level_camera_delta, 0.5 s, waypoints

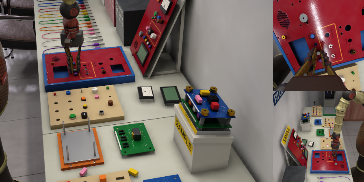R -270 868 1544, 0 100 0, 100 0 -3, 15. Base. Camera 1744, 1 54 84, 100 -1 0

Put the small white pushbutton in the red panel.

R499512499500500500485 B500500500
